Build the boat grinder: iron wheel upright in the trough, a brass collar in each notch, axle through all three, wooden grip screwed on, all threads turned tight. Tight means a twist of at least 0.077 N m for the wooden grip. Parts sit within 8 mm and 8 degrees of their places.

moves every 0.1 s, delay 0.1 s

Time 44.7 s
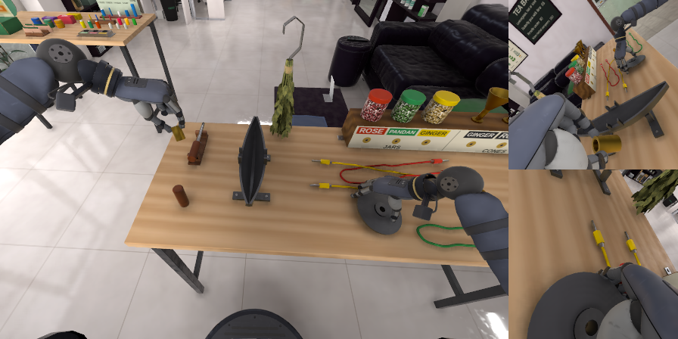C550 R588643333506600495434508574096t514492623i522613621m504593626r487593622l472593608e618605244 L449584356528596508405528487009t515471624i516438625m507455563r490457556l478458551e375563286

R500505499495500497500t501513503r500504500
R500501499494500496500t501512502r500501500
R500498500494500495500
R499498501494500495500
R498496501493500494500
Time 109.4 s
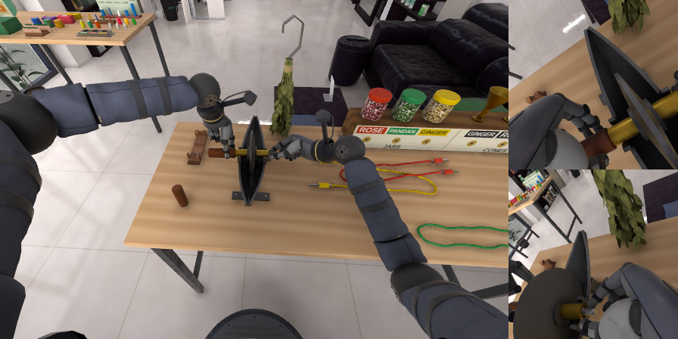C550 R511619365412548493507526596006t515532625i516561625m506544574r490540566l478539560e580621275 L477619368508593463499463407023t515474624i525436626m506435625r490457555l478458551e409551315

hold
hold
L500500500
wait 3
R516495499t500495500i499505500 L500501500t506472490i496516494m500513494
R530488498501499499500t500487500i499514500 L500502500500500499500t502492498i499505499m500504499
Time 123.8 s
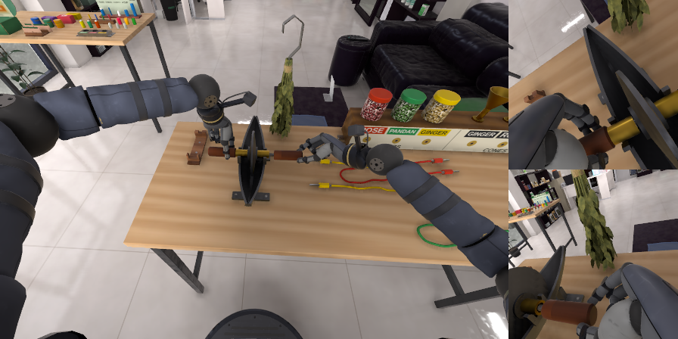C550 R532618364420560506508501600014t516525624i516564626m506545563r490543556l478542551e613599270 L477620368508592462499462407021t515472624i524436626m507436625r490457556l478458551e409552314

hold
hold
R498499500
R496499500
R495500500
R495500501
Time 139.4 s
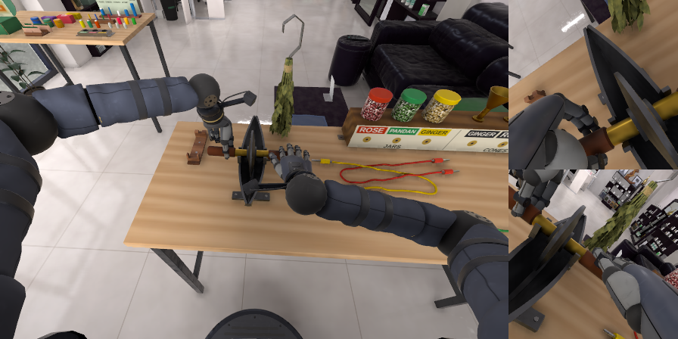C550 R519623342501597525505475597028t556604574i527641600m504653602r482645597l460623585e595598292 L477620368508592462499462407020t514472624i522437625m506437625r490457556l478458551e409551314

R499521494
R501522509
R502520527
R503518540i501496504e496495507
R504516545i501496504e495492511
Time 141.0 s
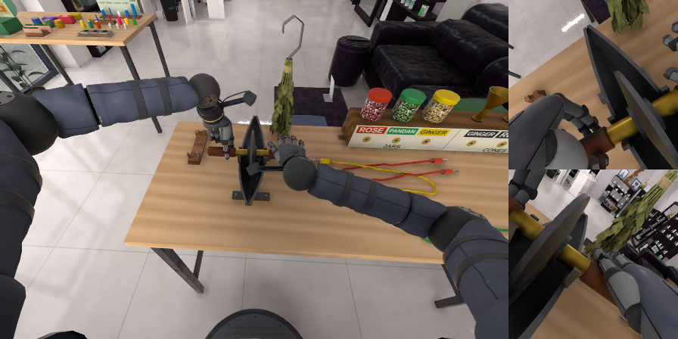C550 R519630362500596527504473596029t556604574i526643597m504653602r482645597l460623585e593597295 L477619368508592462499462407022t515474624i523436626m506436625r490457556l478458551e409551315

R511473496t501500499e510486503 L500497498t500503500i499496500m500496500
R521474484t502501498e522486494 L500494498t500510500i500488500m500487500r500502504l501502502
R527476479t502501498e527487488 L499480499t500513500i501485500m500483500r500501503l501503503
R527477479e526487487 L496467498t500510500m500488500r500502507l500501504
R526477479t499501499e525486486 L486464493i501494500r500501504l500501503
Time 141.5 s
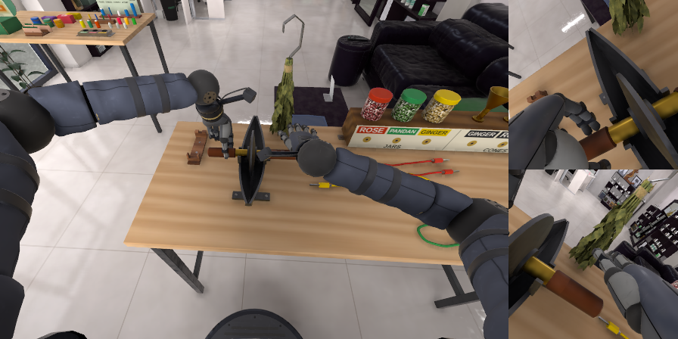C550 R526618360501597525505475597029t555604575i526643597m504653602r482645597l460623585e600590294 L477618368508592462499462407039t515481624i522427626m506427625r490458557l479459552e409549314

R523479480t501500500 L475469488t500501500i501498500
R513486488 L469473485r500500502l500500502
R504495496 L469477485r500500502l500500502
L480487492r500500502
Rt499500500 L493496498r500500502l501500502
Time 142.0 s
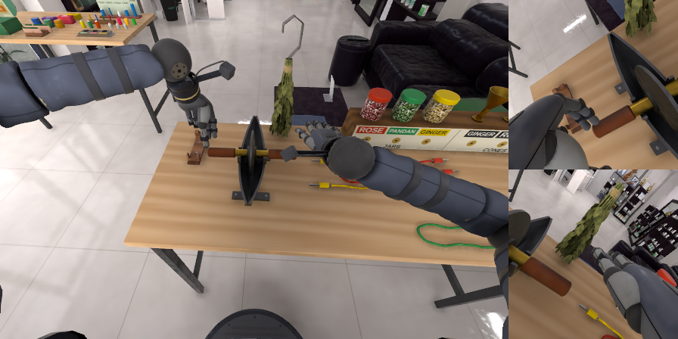C550 R536608352501597525505475597029t556604574i526643597m504653602r482645597l460623585e610585289 L466601363508592463499463407056t514489624i523418625m506418625r490460563l478461556e396542307

Lr500500502
Ll501500502
hold
hold
hold
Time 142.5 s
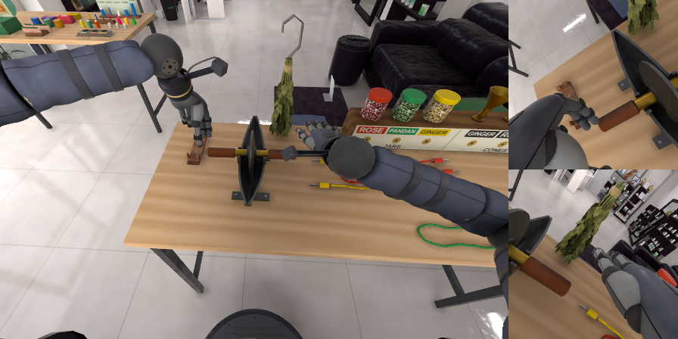C550 R536609352501597525505475597029t555604574i526643597m504653602r482645597l460623585e609585289 L463598361508592462499462407056t514489624i523418625m506418625r490460566l479461559e395542306

L500501500
L500501500
hold
hold
hold
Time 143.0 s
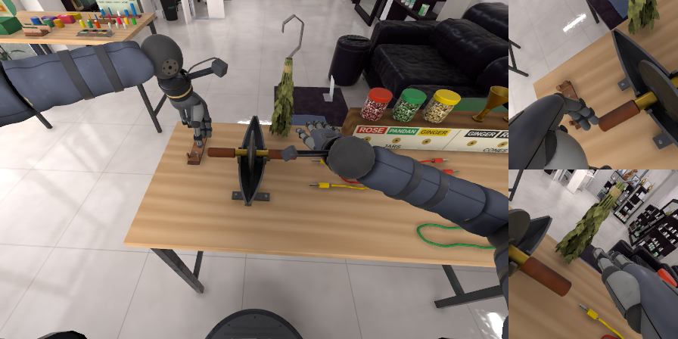C550 R536609352501597525505475597029t555604574i526643597m504653602r482645597l460623585e609585289 L463599361508592462499462407056t514489624i523418625m506418625r490460566l479461560e395542306

hold
hold
hold
hold
hold
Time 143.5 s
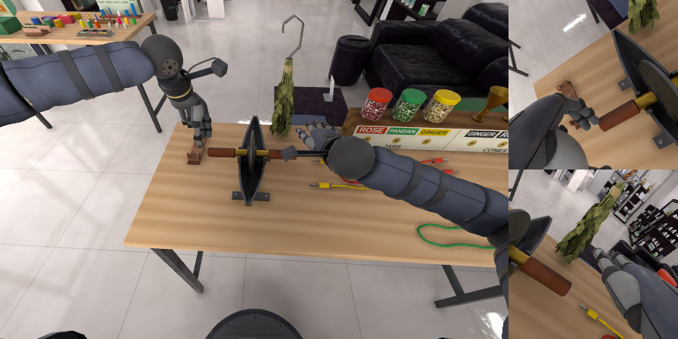C550 R536609352501597525505475597029t555604574i526643597m504653602r482645597l460623585e609585289 L463599361508592462499462407056t514489624i523418625m506418625r490460566l479461560e395542306

hold
hold
hold
hold
hold
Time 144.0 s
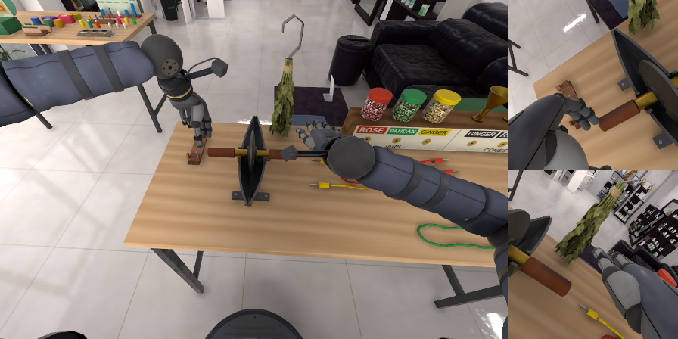C550 R536609352501597525505475597029t555604574i526643597m504653602r482645597l460623585e609585289 L463599361508592462499462407056t514489624i523418625m506418625r490460566l479461560e395542306

done
